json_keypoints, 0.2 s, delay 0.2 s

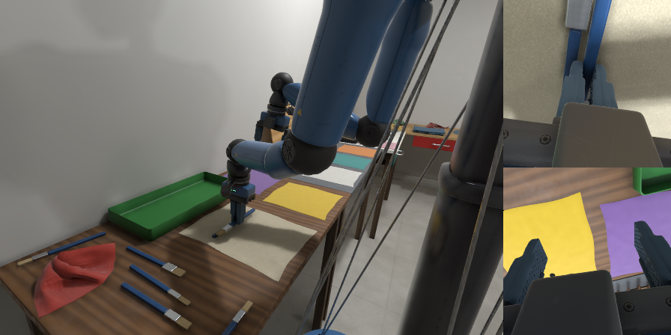R 441 -196 223, 14 1 -99, 99 0 14, 94. L 426 12 29, 0 0 -100, -100 -1 0, 11. Base. Camera -2 626 456, 50 -80 -32, -84 -54 4
{"right": {"points": [423.7, -196.7, 341.6, 384.3, -196.2, 214.7, 497.1, -195.8, 230.8]}, "left": {"points": [426.0, 11.9, 148.8, 410.4, 12.1, 28.9, 441.1, 12.3, 28.8]}, "base": [0.0, 0.0, 0.000]}

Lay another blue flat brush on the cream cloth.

{"right": {"points": [423.7, -196.6, 341.6, 384.2, -196.2, 214.8, 497.1, -195.7, 230.9]}, "left": {"points": [427.0, 11.9, 145.6, 404.0, 12.1, 25.6, 449.7, 12.1, 25.5]}, "base": [0.0, 0.1, 0.000]}
